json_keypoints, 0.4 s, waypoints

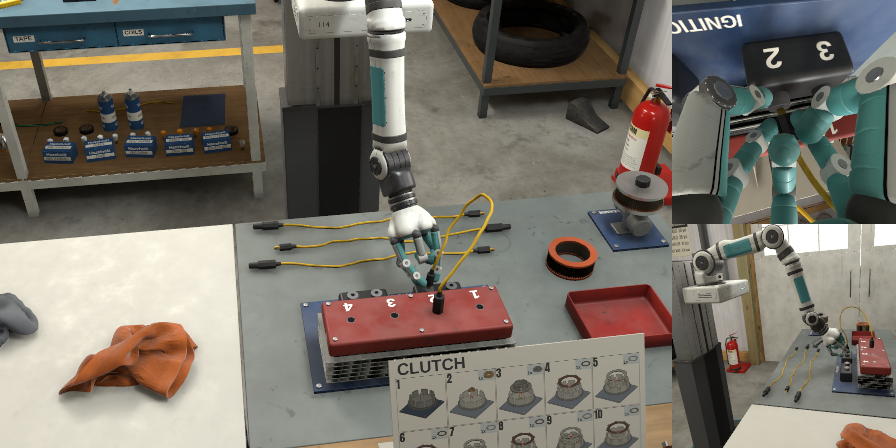R 713 95 92, 65 22 -73, 56 51 65, 27, tips 0 -31 146, 26 -8 108, 11 7 151, 12 -17 93, -16 1 151. Base. Camera 1893 -261 1164, -79 11 -61, 14 99 0
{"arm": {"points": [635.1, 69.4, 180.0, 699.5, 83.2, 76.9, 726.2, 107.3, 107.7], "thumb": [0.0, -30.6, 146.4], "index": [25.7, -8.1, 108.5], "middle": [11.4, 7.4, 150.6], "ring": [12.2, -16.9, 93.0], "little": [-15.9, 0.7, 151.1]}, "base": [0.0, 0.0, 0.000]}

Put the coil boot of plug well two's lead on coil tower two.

{"arm": {"points": [635.2, 69.2, 174.6, 703.3, 86.5, 76.0, 721.7, 103.0, 96.9], "thumb": [0.0, -30.7, 146.4], "index": [25.7, -8.2, 108.4], "middle": [-2.2, 0.5, 144.1], "ring": [12.2, -16.8, 93.0], "little": [-0.9, 2.1, 144.3]}}
